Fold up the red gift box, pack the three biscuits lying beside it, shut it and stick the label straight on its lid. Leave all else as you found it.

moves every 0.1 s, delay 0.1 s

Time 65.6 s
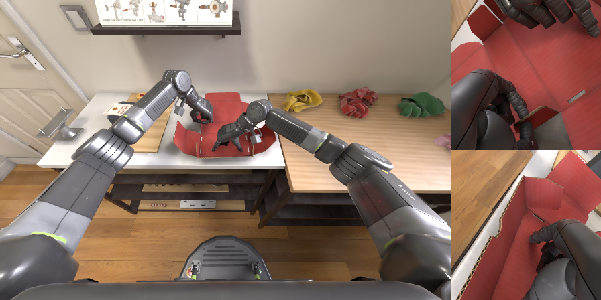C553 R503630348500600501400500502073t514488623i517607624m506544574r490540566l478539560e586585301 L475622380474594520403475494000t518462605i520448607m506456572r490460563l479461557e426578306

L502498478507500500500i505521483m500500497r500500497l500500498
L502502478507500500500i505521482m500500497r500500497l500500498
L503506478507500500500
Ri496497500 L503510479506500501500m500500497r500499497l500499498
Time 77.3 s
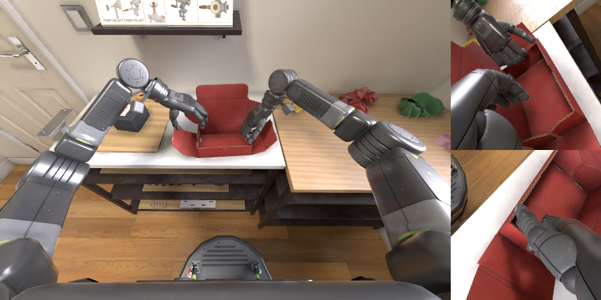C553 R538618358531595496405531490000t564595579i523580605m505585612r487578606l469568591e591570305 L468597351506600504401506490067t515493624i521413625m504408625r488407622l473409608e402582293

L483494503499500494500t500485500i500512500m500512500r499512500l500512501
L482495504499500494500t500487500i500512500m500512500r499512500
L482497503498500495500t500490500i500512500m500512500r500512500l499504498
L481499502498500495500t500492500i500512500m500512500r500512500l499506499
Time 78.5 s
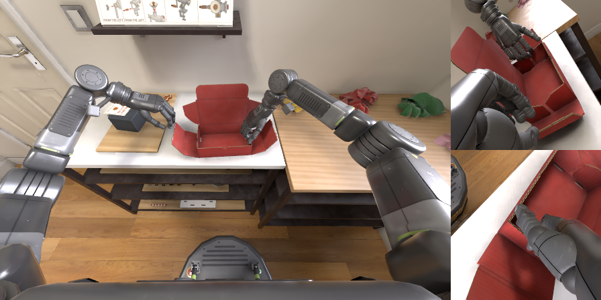C553 R538618358531595496405531490000t564595579i523580605m505585612r487579606l469568591e591570305 L448599352524597502404524490012t515466623i521439625m504438625r487437622l472436609e392584284

Ri500500501 L486511499500500497500t501500500i500501500m500501500
L488513500500500497500t500495499i500502500m500502500
Rr497503503 L490515500500500496500t499510503i500494502m500498501
L494516500501500496500
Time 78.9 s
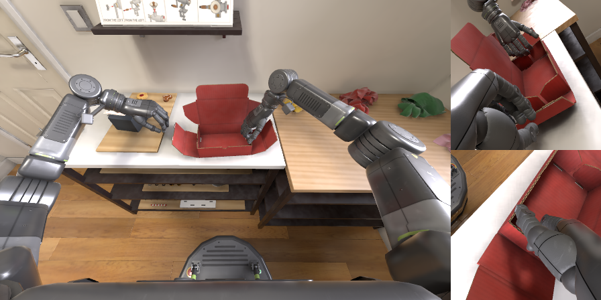C553 R538618358531595496405531490000t564595579i523580605m505585612r487579606l469568591e591570305 L441604351530595502405530490004t516461622i521442625m504440625r487437622l472436609e390586279

Ri500502501 L498518500501500497500
L501518501500500498500
L504518501500501498500
Ri500502500 L505518501500500497500
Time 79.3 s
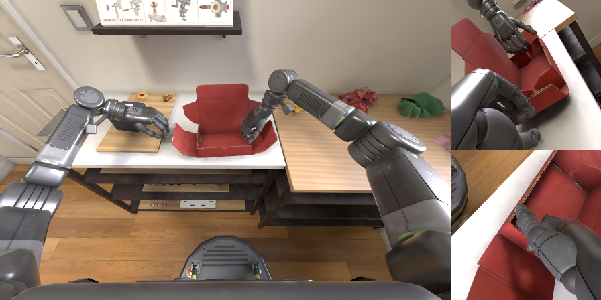C553 R538618358532595496405531490000t564595579i523580605m505585612r487578606l469568591e592570305 L441611351533594503406534490014t515468624i521439626m504438625r487437622l472436609e390589278

L505518501500500497500
Rr498504502 L506518501500500497500
L513517502501500494500
Rr498505502 L522515503501500491500
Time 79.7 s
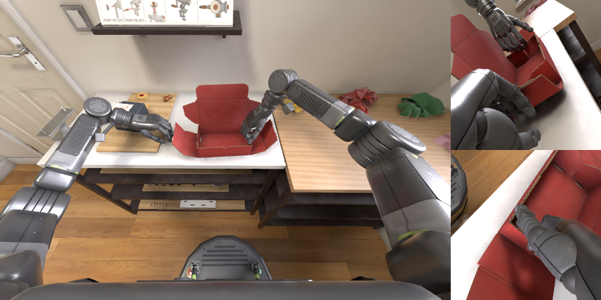C553 R538618358532595496405531490000t564595579i523581605m505585612r487578606l469568591e591570305 L443618351538592503408538490014t515468624i521438626m504438625r487437622l472436609e392593277

L530503503501500490500
L535490503501500491500
Rr497504502 L536483503501500490500e510507504
L535484503501500488500
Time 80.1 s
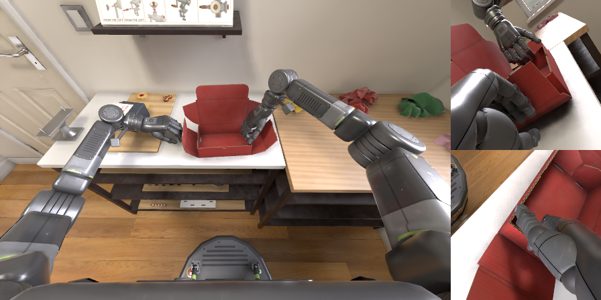C553 R538618358532595496405531490000t564595579i523581605m505585612r487579606l469568591e591570305 L456618352550586505414551491014t515468624i521438626m504439625r487437622l472436609e397598277

Ri501501501 L533490503501500486500m500499500
R503509501 L532496503501500486500
L526501502501500491500
Ri501501501 L517504502i501497500
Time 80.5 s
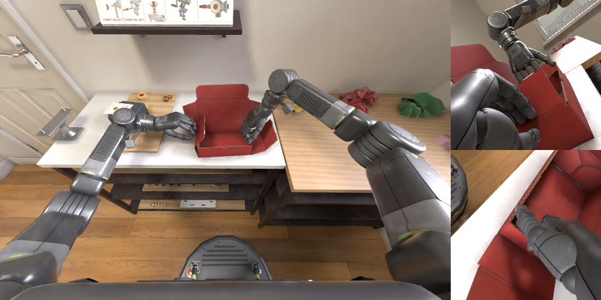C553 R538618357532595496405531490000t564595579i523580605m505585612r487579606l469568591e591570305 L469614353566575506425566492014t515468624i521440625m504438625r487437622l472436609e404603278

L510506502500500502500
Rr497503502 L509508503499500504500i501495501
L508510504499500507500
L507511504499500510500t500504500i500496500m500494502r500496500l500496500
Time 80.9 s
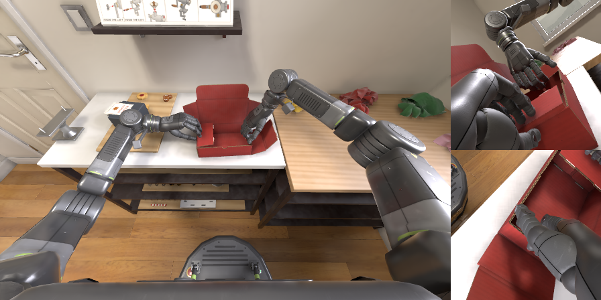C553 R538618358532595496406531490000t564595579i523580605m505585612r487579606l469568591e591570305 L473615354565576506424565492015t515468624i522437625m504439624r487437622l472436609e406604279

L504511503498500513500t500506500i499495500m500492502r500494500l500494500
L503509502498500514500t500506500m500493501
L502508502498500514500i500498500
L502507502498500515500t500501500i500499500
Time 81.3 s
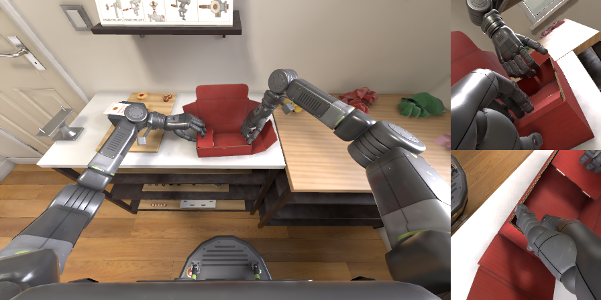C553 R538618358531595496405531490000t564595579i523580605m505585612r487578606l469568591e591570305 L475618354551586505415552492028t515474624i521431625m504430626r487432622l472430609e406602282

L502507502498500516500
L502507502498500517500i500501500m500501499
L503508501498499518500i500502500m500502499
L503507501498499517500
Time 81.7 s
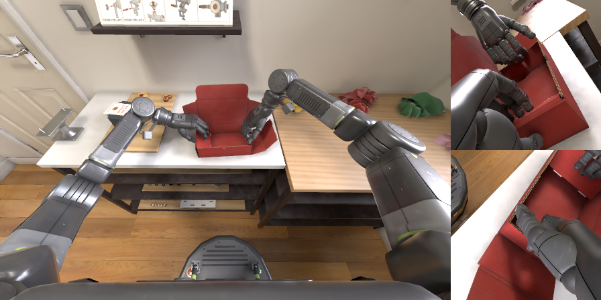C553 R538618358531595496405531490000t564595579i523580605m505585612r487578606l469568591e591570305 L475620355532595503406532491029t515474624i521430625m504429625r487431622l472430609e406597286

Rr497503502 L503506501498500516500t500494499i500503500r500501500l500504500
Ri501502502 L502507502498500514500t500493499m500502500
Rr497502502 L503508501499500512500i500503499r500502500
L504508501499500512500t500495499i500504499m500503500l500502500
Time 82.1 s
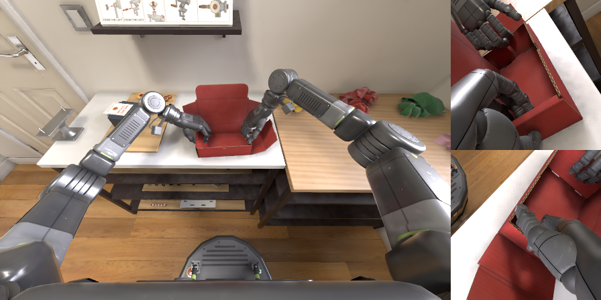C553 R538618358531595496405531490000t564595579i523580605m505585612r487578606l469568591e591570305 L475623355511599501401511490024t515471624i521432625m504431625r487432622l472433609e407593290

L505509501498500514500t501494499i500504499e508489512
L504511501498500514500t501492498i500504499m500502499r500502499
Ri500502501 L500508501500500505500t501491498m500502499l500501500
Rr497504502 L496505500501500494500t501489497i500504499
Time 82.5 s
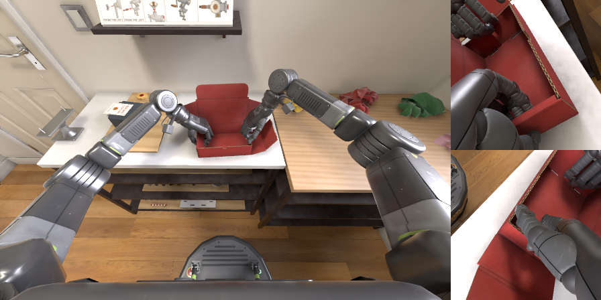C553 R538618358531595496405531490000t564595579i523580606m505585612r487577606l469568591e591570305 L476626355493600499401493490021t515470624i521435624m504433624r487434621l472435609e410589295

Ri500502500 L493504500501500485500t501488497m500502500
L493504500501500482500t501488497i499505499
L494504500501500483500i499507499m500504499
Rr497504501 L495504500502500484500t501489497i499509498m500506498r501503499l501502500
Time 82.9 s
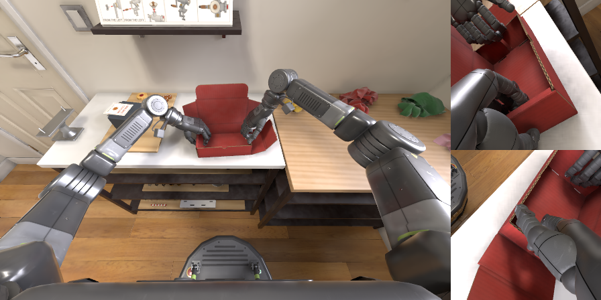C553 R538618358531595496405531490000t564595579i523581605m505585612r486578606l469568591e591570305 L475626355513599501401513490019t515467623i521433625m504432625r487432621l472435610e407593291

L495503501502500485500t502488497i500510498l501503499
Ri501501501 L495503501501499486500t502487496i500511497m500507498
Rr498504502 L497503501500499491500
L498502501t502486496i500510497
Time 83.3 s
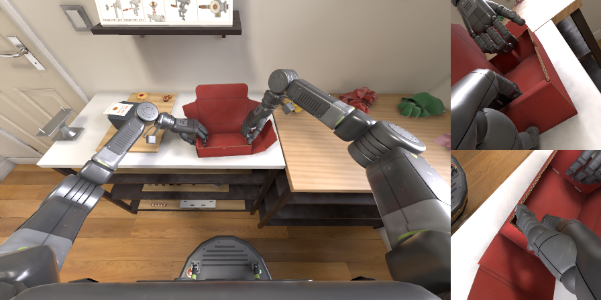C553 R538618358531595496405531490000t564595579i523581605m505585612r486578605l469568591e591570305 L474627355532595502406532491014t515465622i521436625m504435625r488434621l472434609e406597286

hold
Lt502486495i500510497r500503500
Rr498503503 Lt502485495m501505498
Lt502483494i499512496m501507498
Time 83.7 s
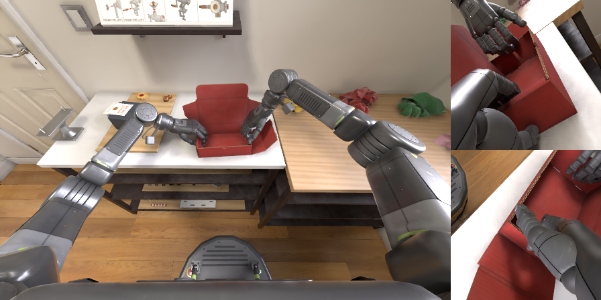C553 R538618358531595496405531490000t564595579i523580605m505585612r487578605l469568591e591570305 L474627355532595502406532491011t515463622i521437625m504436625r488435621l472434609e406598285

Lt502482493i499513496r500504499
Lt502481493l500504499
Lt503480492i499513496m500506498r500504499l500504499
Lt503479492m500506498l500504499
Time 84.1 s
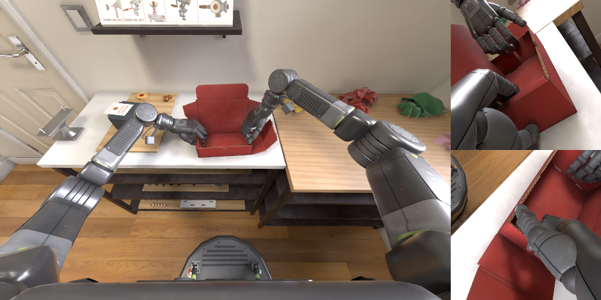C553 R538618358532595496405531490000t564595579i523580605m505585612r487578606l469568591e591570305 L474627355532595502406532491006t515461622i521441624m505439624r488438621l472435609e406598285

L501500501500499498500t503478491i499512496m500506498l501504500
Lt503477490i500512495r500503500
L501499501501499497500t503476489i500513495m500506498l501505499
Lr500503499
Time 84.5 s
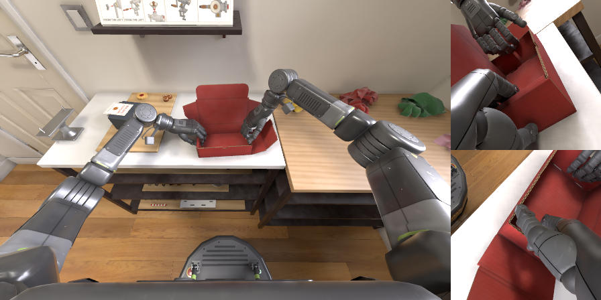C553 R538618358531595496405531490000t564595579i523580605m505585612r487578606l469568591e591570305 L474627354533594502406533491004t515461622i521442624m504440624r488439621l472435609e406598285

Lt504474487r500504499
L501499501500499499500t504473487i499514494m500506497
Rr497504502 Lt504472486
Li499515494m500507497r500505499
Lt504471485
Lt505470484i500516493r501505498
Lt505469483m501507496r501506498
hold
L502499501500499500500
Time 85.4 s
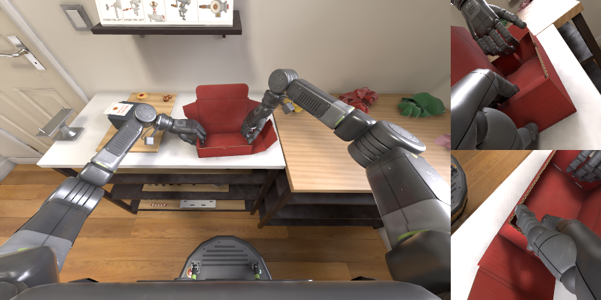C553 R538618358531595496405531490000t564595579i523580605m505585612r487578606l469568591e591569305 L474627354534594502406534491004t516460622i522442624m505441624r488440621l472436609e406598284

L502499502500499505500
L503500502499499511500
L503501502499499514500
Rr498504502 L503501501499499515500
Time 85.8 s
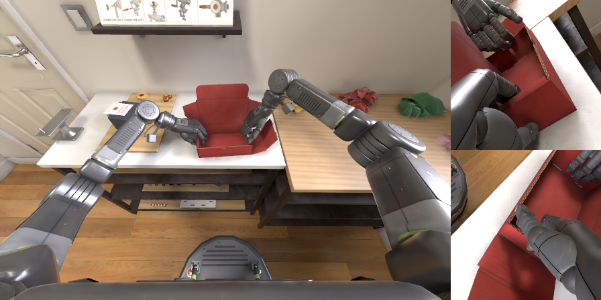C553 R538618358532595496405531490000t564595579i523580605m505585612r487578606l469568591e591569305 L474627355522598502403522491003t516460622i522442624m505441624r488440621l473438608e406595287

L503502501498499516500
L503503501498499516500
L502504501498499516500
Ri501502502 L502505501498499515500t504468482i498516493l500500501
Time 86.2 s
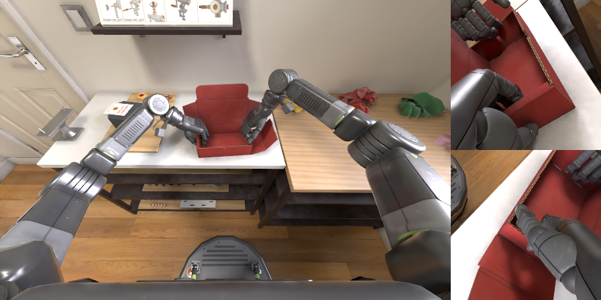C553 R538618358532595496405531490000t564595579i523580605m505585612r487579606l469568591e591570305 L474627355503600500401503490003t516461623i522443624m505442623r488441621l473440608e408592291

L501508501498499511500
L500510501499500505500
Rr498503502
Lt503474487i500511495m500504499r500503499l500501500
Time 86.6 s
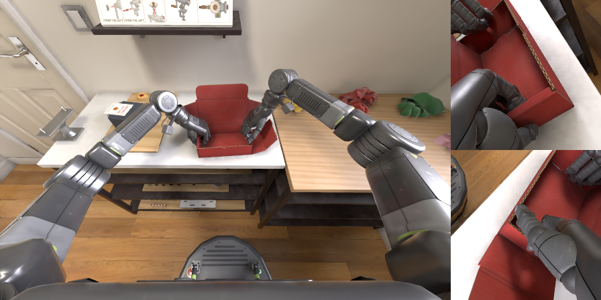C553 R538618358532595496405531491000t564595579i523580605m505585612r487579606l469568591e591570305 L474627355491600499401491490003t516461623i520443623m505442622r488442621l473439609e410589295

Rr498502502 L498507501499499499500t501491497i500504499m500501500r500501500
Ri501503501 L498505501499499497500t500501500i500499500m500499500r500499500l500499500
L498504501500499497500t500501500i500499500m500499500r500498500l500498500
L498502501500500496500t500501500i500498500m500498500r500498500l500497500
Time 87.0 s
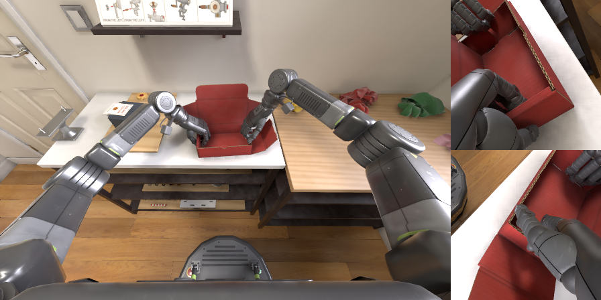C553 R538618358531595496405531490000t564595579i523580605m505585612r487578606l469568591e591569305 L474628355495600499401494490007t516463623i520442624m505441623r488441621l473439609e410590294

L498498500500500496500t500502500i500498500m500498500r500497500l500497500
R503510500498501496500 L498495500500500495500t500506500i500495500m500495500r500495500l500494500
L498490500501500491500t500508501i501493501m500492502r500495500
L497486500502500487500i501493501r500496501l499496500
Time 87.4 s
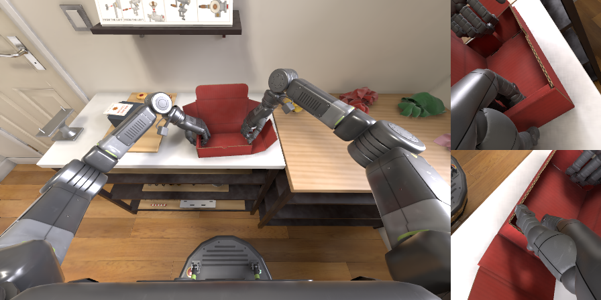C553 R538618358531595495405531490000t564595579i523581605m505585612r487578606l469568591e591569305 L474626354503600500401503490018t516469623i520436624m505435623r487436621l473433609e408591292

Rr498503501 L497485500502500484500t499504501i501497501m499498502
L497485500501500484500i500500501
L496487501501500484500
R503509499 L495490501501500485500e493506490
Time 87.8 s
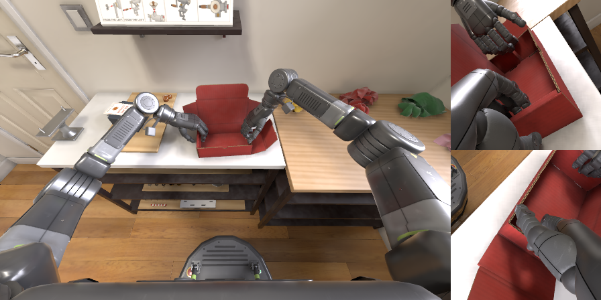C553 R538618358531595495405531490000t564595579i523580605m505585612r487578606l469568591e591569305 L473620354523597502403523490024t515473624i521433625m504433625r487433622l472431609e405593288

L495492500501500485500
L495491500502500485500
L495492499502500485500
Ri501502501 L495492499501500486500
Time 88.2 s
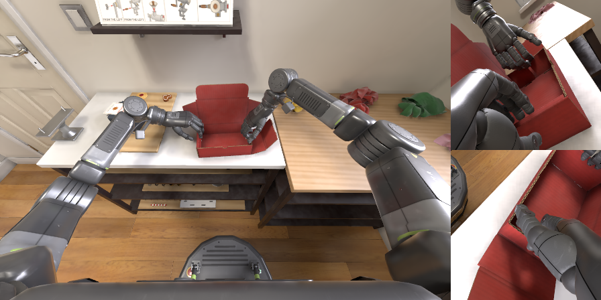C553 R538618358531595495405531490000t564595579i523580605m505585612r487578606l469568591e591569305 L472616354543590504410544491024t515473624i521434625m504433625r487433622l472431609e403596284

Rr497503502 L497495500500500492500
L500498501500500497500
hold
Rr497504502 L501500500
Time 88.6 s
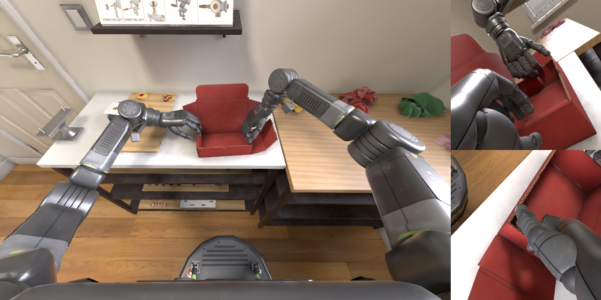C553 R538618358532595495405531490000t564595579i523580605m505585612r487578606l469568591e591569305 L471614354553585505416553491024t515473624i521434625m504433625r487433622l472431609e403599282

hold
hold
hold
Rr498503503 L501500499
hold
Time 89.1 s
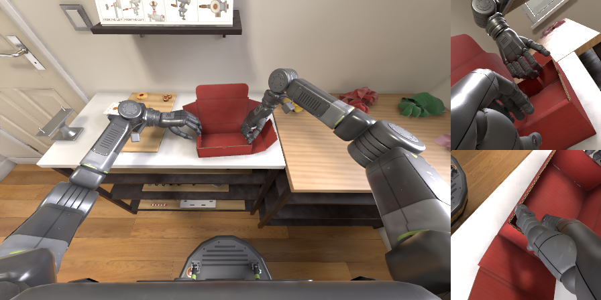C553 R538618358532595495405531490000t564595579i523580605m505585612r487579606l469568591e591569305 L471614354552585505415553491024t515473624i521434625m504433625r487433622l472431609e403599281

hold
hold
L500498500502497506500
L500497500504494513500
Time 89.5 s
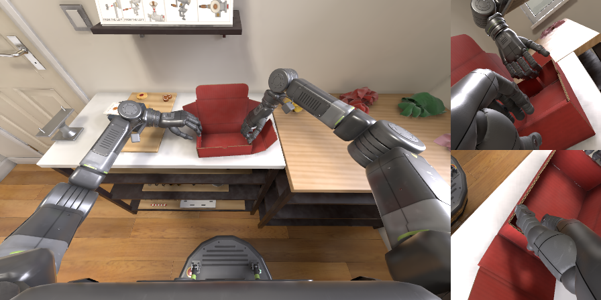C553 R538618358531595495405531490000t564595579i523580605m505585612r487578606l469568591e591569305 L471614354552585505415553491024t515473624i521434625m504433625r487433622l472431609e403599281

Rr498504502 L500495500505492516500
L500496499505491516500
L500496499505491516500
L500498500505492515500
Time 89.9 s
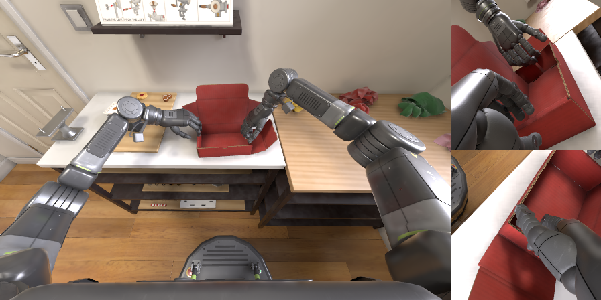C553 R538618358532595495405531490000t564595579i523580605m505585612r487578606l469568591e591569305 L470613354533593515408536485024t515473624i521434625m504433625r487433622l472431609e398595280

L501503500503495509500
Rr498503501 L501509500
L499514500500500501500
Rr498503501 L498516500
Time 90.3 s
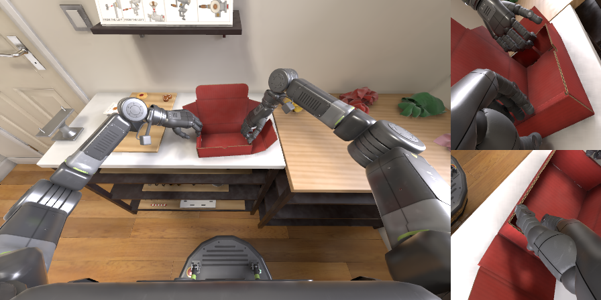C553 R538618358532595495405531490000t564595579i523580605m505585612r487578606l469568591e591569305 L469614354519596521405524479024t515473624i520434625m504433625r487433622l472431609e396593280

L498520500i501501500
Rm500499499 L498523500
hold
L498521500i501504500
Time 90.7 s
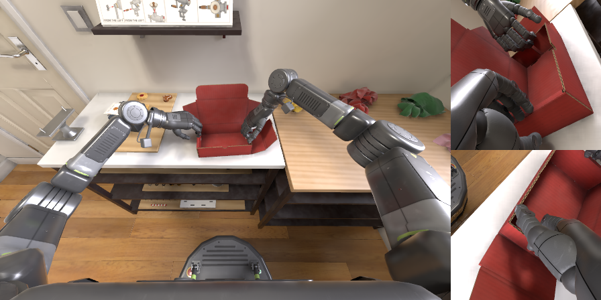C553 R538618358532595495405531491000t564595579i523580605m505584611r486579606l469568591e591570306 L469615355521595524406526479024t515473624i521431625m504435624r487433622l472431609e396595279

Ri501502502 Lm501498502
L499520500i501505500
Rr498502501 L500514500m500497503
L501508500i500506501m500497503
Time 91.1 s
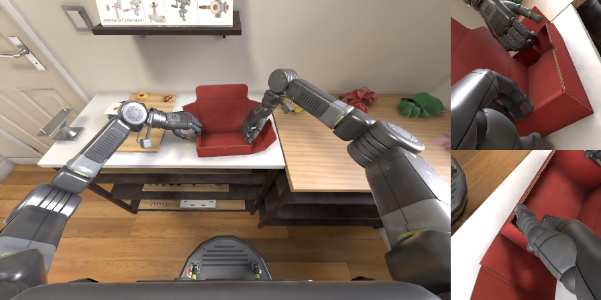C553 R538618358532595495405531491000t564595579i523580605m505584611r486579606l469568591e591570306 L469615355522595524406527479024t515473624i521431625m504435624r487433622l472431609e396595280

Rr499501501 L501508500
Lm500496502
L500509500i500505499m500495502
Ri502503502 Lm500494502
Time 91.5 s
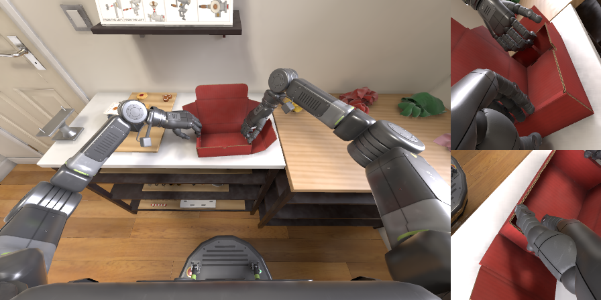C553 R538618358532595495405531491000t564595579i523580605m505584611r487578606l469568591e591569305 L469615355520595523405525479023t515473624i521433627m504436625r487433622l472431609e396594280

hold
R502503500 Li500506498m500494502
R502492499r498502502 Lm500493502
R502477498
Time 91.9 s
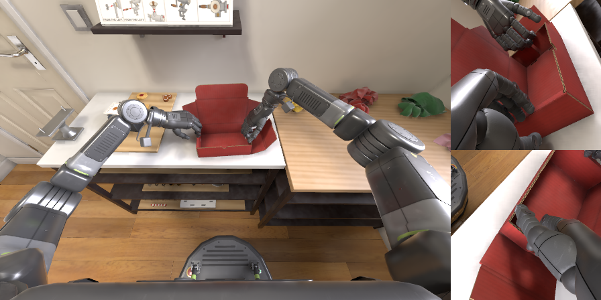C553 R538618358532594494406532491000t564595579i524581606m505584611r486579606l469568591e591569305 L469615354520595522405525479023t515473624i521433626m504436625r487433622l472431609e396594279

R501462496i500500499r501500500 Lm499492503
R497460494501500502500i499498498r501499499e507482500 Li499506499m499491503
R491473494504501508500 Lm499490503
R485484495505501513500i499499499r501499499
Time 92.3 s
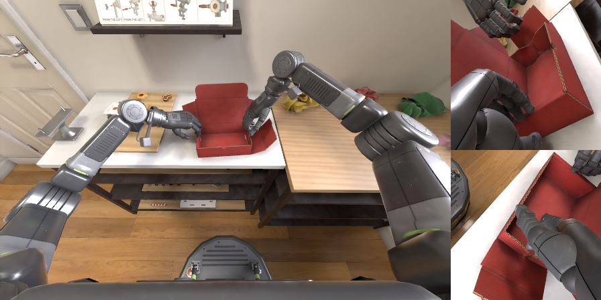C553 R538604356532595495405531491000t564595579i524581605m505584611r486579607l469568591e592564305 L469615354520595522405524479023t515473624i521432626m504436624r487433622l472431609e396594279

R480492496506501515500 Li500508498
R476495496506501515500 Lm500490503
R475496496506501515500 Lm500489504
R480496497505501513500
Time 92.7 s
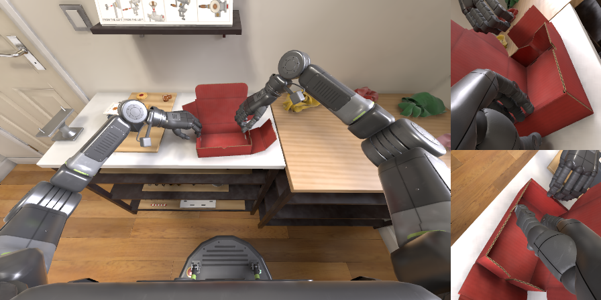C553 R528601354511599504401512494000t564595579i523581605m505584611r487579606l469568591e596567303 L469615354520595522405524479023t515473624i521432625m504436624r487433622l472431609e396594279

Li499509498m499488504
hold
Lm499487504
hold
Li500510498
Lm500486504
Lm500486505
Li499511498m500485505
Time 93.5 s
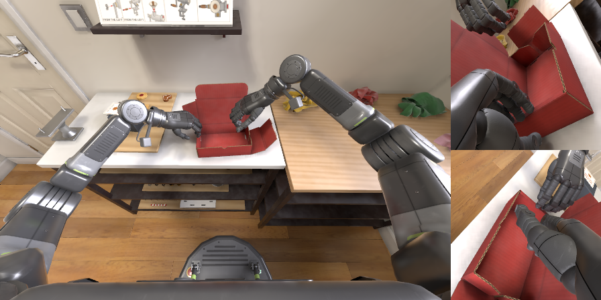C553 R524600354503600507400503495000t564595579i523581605m505584611r487579606l469568591e598570301 L469615354520595522405525479024t515473624i521432626m504435625r487433622l472431609e396594279

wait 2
Li499512497m499485504
hold
Li499513496m499485504
Rt507491507i499502507m500501502
Rt512465524i499510517m500504505r500503505l500502503 Lm500484504
Rt496434539i498519518m499514511r500512512l501511511 Li500514496
Rt459413538i499521510m499516511r500521514l503524514
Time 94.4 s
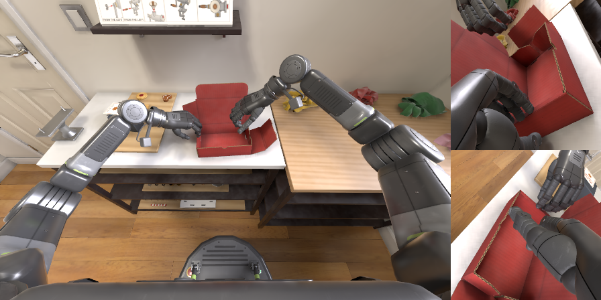C553 R524600354503600507400503495000t575575594i522588618m505587615r487581609l469570593e598570301 L469615354520595522405525479024t515473624i521432626m504435625r487433622l472431609e396594279

Rt446427521i499510503m499515508r500519509l503528508 Lm500483505
Rt458459505i499502501r500515504l503521500
Rt481480497i500501500m500505501l502509498 Li499515495
Rt491491498i500502500
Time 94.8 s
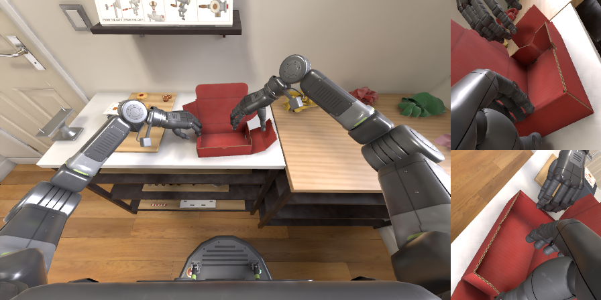C553 R524601354503600507400503495095t523494625i521604625m504605625r487605622l472601604e598570301 L469615354520595522405525479024t515473624i521432626m504435625r487433622l472431609e396594279

Rt493495498 Lm499482504
Rl500501499 Lm499482505
R504498500500500501500t498505501i500491501m500494500r500495500l499499501 Li499516495
R511496502499500503500t499511502i500485501m500488500r500489500l499495503 Lm499481505
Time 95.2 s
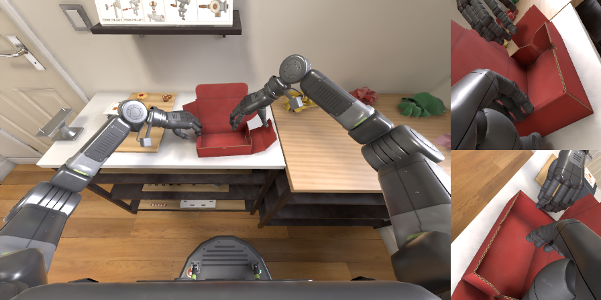C553 R524600354503600507400503495096t515487623i521605624m504606625r487607622l473602603e598570301 L469615354520595522405525479024t515473624i521432625m504435625r487433622l472431609e396594279

R516494504498500505500t500515502i500486501m500487501r500489499l500493504
R518493505497501506500i500489500m500487501r500490499l501493503 Li499517495
R518492505498500506500t500507500i500488500m500488500r500489500l501491503 Lm499480505
R519492505498500506500i500489500m500488500r500487500l500491502
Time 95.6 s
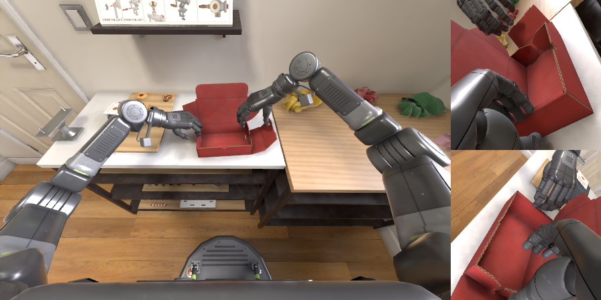C553 R530598355496600504400496496070t515503627i521587626m504590626r487593621l473595607e601570299 L469615354520595522405525479024t515473624i521432625m504435625r487433622l472431609e395594279

R518492505498500506500t500502498i500489500m500488500r500488500l500490502 Li500518495m500480505
R518494505497500506500t500507499i500488500m500488500r500488500l500488501 Lm500479505
R519496505498500506500t500511500i500487500m500487500r500488500l500487500e507498495
R519498504498500505500t500512500i500488500m500487500r500488500l500489500 Li499519494
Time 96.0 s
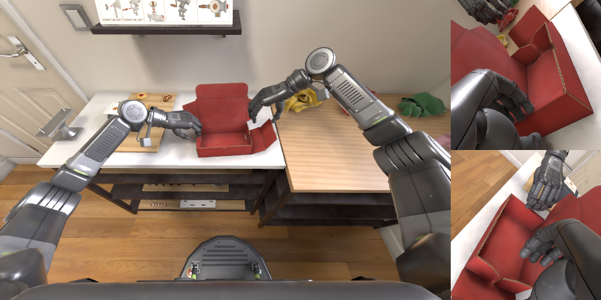C553 R537595357488599501401488496054t515507624i521574626m504576626r487579621l473583609e603570297 L469615354520595523405525479024t515473624i521432626m504435625r487433622l472431609e395594279

R519499503499500505500t500512500i500494500m500492500r500488500l500489500 Lm499479505
R519502502499500504500t500511500i500496500m500494500r500495500l500493500
R519504502499500503500t500511500r500495500l500495500 Lm499478505
R518505502499500503500m500499500l500496500
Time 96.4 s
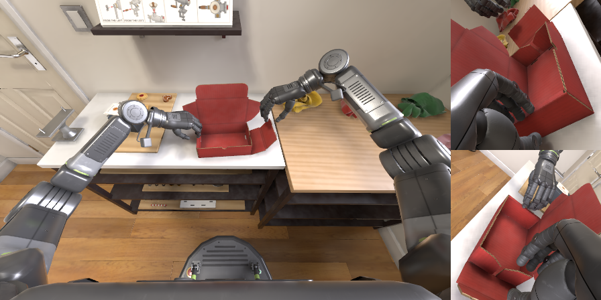C553 R544596358481598500402481496027t515521624i521563626m504564626r487565622l472568609e606571295 L469615354520595523405525479024t515473624i521432626m504435625r487433622l472431609e395594279

R518506502500500503500t500509498i500494498m500496499 Li499520493
R518507502500500503500t500501500i500499500m500499500
R517508501500500503500t500503499i500499499m500499499
R516509501500500503500t501513496i500495498m500497498 Lm499477505
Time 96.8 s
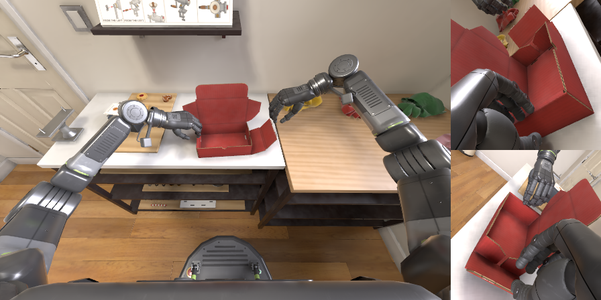C553 R552598359476597499403476496014t515531624i521559625m504561625r487562622l472564609e608572293 L469615354520595523405525479024t515473624i521432626m504435625r487433622l472431609e395594279

R515511501500500503500t500502500i500502500m500501500
R515512501500500503500t500505499i500498500m500499500 Li499521493
R513514500500500503500t501509497i499495498m500497499 Lm499476506
R510515500500500503500t500496502i500503501m500501501
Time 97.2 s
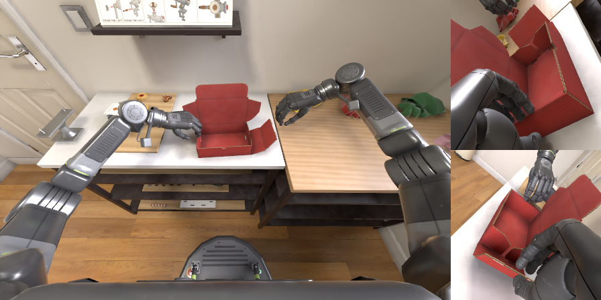C553 R558603359472596499404472496009t515536623i521559625m504560625r487562622l472564609e609575291 L469615354520595523405525479024t515473624i521432626m504435625r487433622l472431609e395594279

R506517500499500503500m500503501
R502519501499500503500t499491503 Li499522492
R498519501500500503500 Lm499475505
R496518500500500503500e499507498
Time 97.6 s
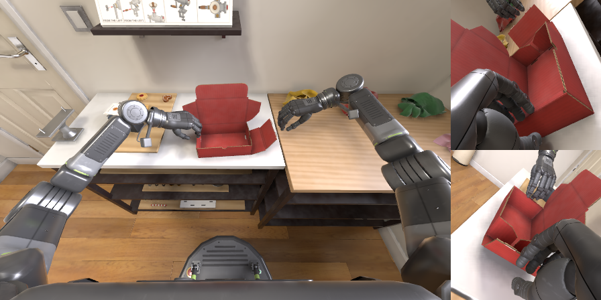C553 R561610359467594498406467497014t515533624i521562625m504562625r487562622l472564609e609578290 L469615354520595523405525479024t515473624i521433626m504435625r487433622l472431609e395594279

R495518499500500503500
R496518500500500502500 Lm499474505
R491517500500500504500
R481516499500500508500 Li499523491
